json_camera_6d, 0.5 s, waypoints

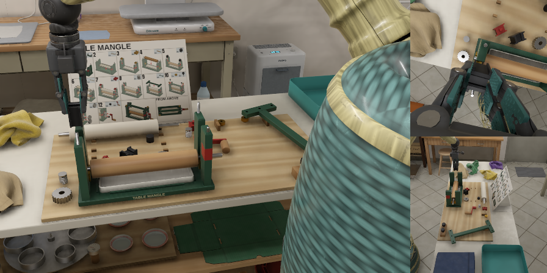R -316 -82 1017, -2 87 49, 98 -8 19, 30. Base. Camera 706, 2 -87 -49
{"arm": {"position": [-0.316, -0.082, 1.017], "rotation": [-0.200, -0.488, 0.849, 0.979, -0.078, 0.186], "gripper": 0.030}, "base": [0.000, 0.000, 0.000]}

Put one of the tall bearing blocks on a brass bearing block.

{"arm": {"position": [-0.315, -0.019, 1.049], "rotation": [-0.235, -0.483, 0.844, 0.972, -0.101, 0.212], "gripper": 0.020}, "base": [0.000, 0.000, 0.000]}
